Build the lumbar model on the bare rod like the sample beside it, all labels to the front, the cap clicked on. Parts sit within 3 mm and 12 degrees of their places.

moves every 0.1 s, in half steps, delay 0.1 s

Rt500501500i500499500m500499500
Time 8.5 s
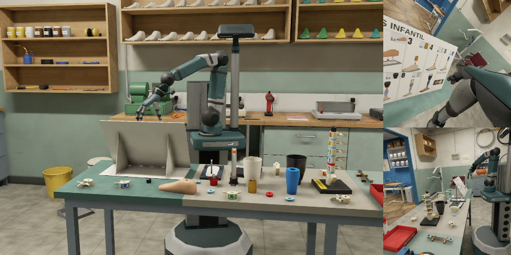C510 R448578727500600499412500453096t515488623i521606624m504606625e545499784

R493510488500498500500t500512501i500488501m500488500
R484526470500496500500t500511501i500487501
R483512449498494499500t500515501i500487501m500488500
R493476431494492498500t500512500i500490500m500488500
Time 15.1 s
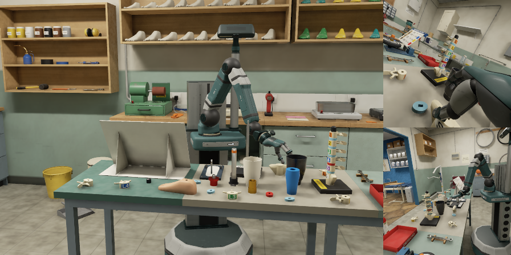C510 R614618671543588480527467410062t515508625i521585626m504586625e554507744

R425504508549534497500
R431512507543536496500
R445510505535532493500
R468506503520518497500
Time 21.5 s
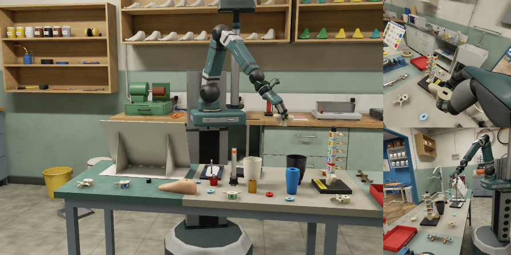C510 R612565676543590504509500400026t515526624i521567625m504567625e544462757

R500460500e500460500
R500462500e501460498
R500470500e504460495
R499480502e504472495
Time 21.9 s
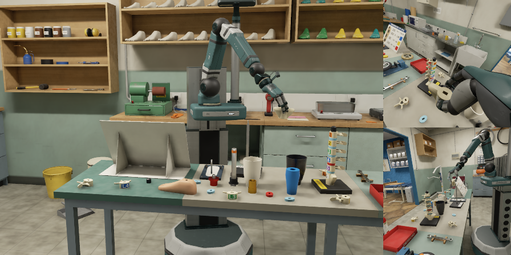C510 R612557676543590504509500400026t515526624i521567625m504567625e544456757

hold
hold
hold
hold
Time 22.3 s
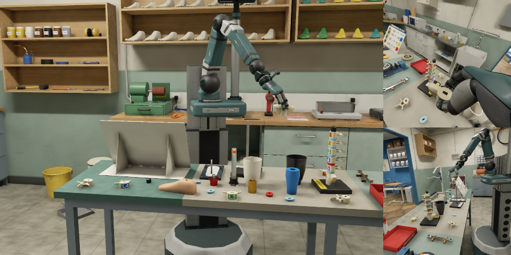C510 R612555676543590504509500400026t515526624i521567625m504567625e544452757

hold
B499500500
B491500500
B476500499
B461500498
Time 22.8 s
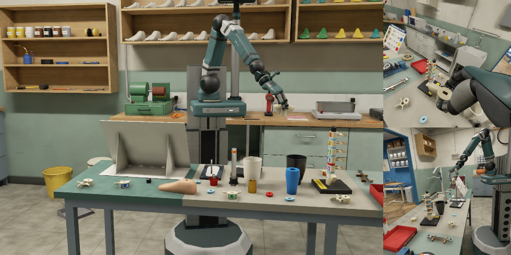C510 R612555676543590505509501400026t515526624i521567625m504567625e544452758

R498494508498500499500 B451500498
B450500498
B456500498
B467500499
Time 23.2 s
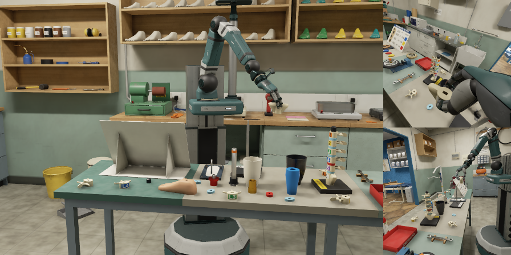C510 R609555699544590504509500400026t515526624i521567625m504567625e541452782

B483500499
hold
hold
hold
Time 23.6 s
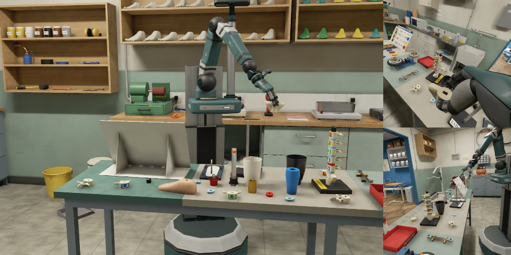C510 R608555705544590503508500400026t515526624i521567625m504567625e541452786

hold
hold
hold
R479500488500506500500
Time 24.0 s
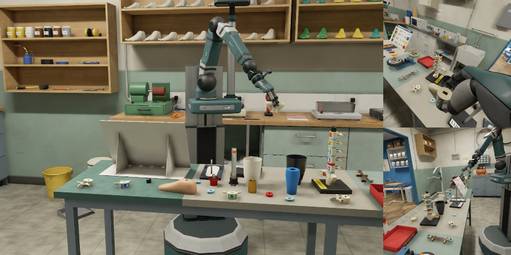C510 R608555704544590504508500400026t515526624i521567625m504567625e541452786

R453498474500512500500
R428498461500518500500
R411500448500522500500
R402500443500526500500
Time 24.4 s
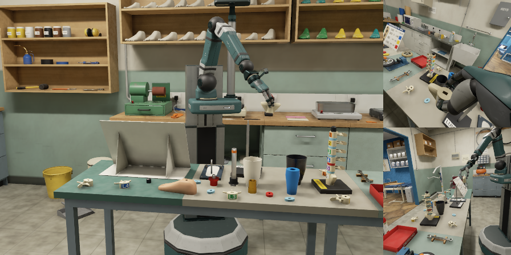C510 R597555698544590499498500400026t515526624i521567625m504567625e538452785

R398502442500526500500
R398504442499524502500
R401506445499524502500
R419508456500520500500
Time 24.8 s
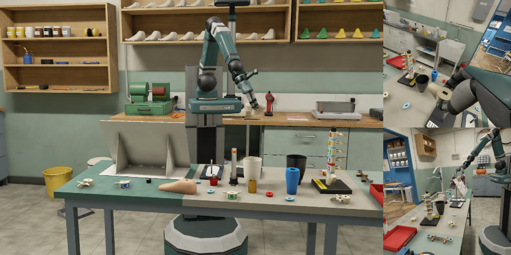C510 R579555687543590492482501402026t515526624i521567625m504567625e535452783

R440506468498514499500
R466502482
R486500492499502502500t501518496
hold
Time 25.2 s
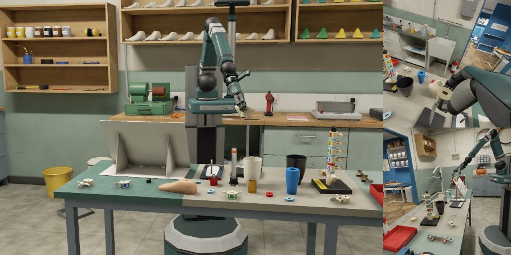C510 R567557680542590487471500404026t515526624i521567625m504567625e534453779

hold
hold
hold
hold
R515500500495498496500
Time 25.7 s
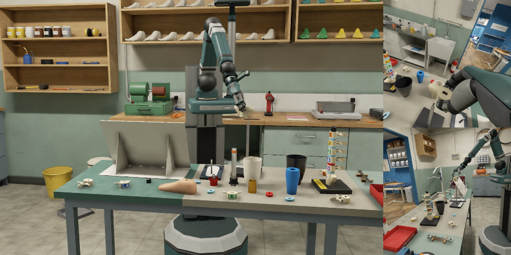C510 R566557679542590488471500404026t515526625i521567625m504567625e533453779

R530504498489496495500
R528512498489496495500
R517518499
R506520500
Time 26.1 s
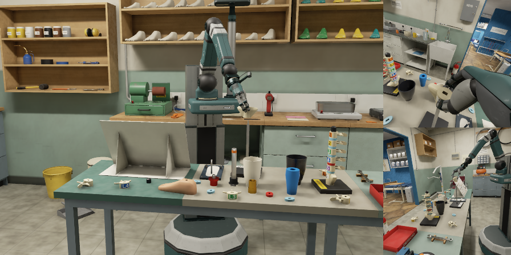C510 R570558679545588483473495404026t515526625i521567625m504567625e535454777

R502518501498500499500
R499520502
R498524501
R498526499
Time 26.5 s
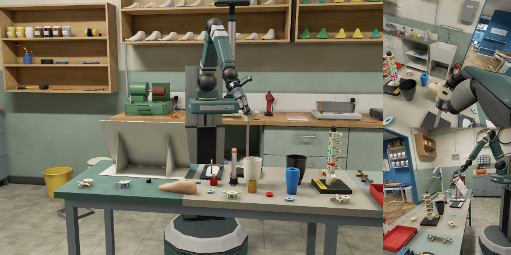C510 R571562679545587482473494404026t515526625i521567625m504567625e536455774

R498526499
R498516499
hold
hold
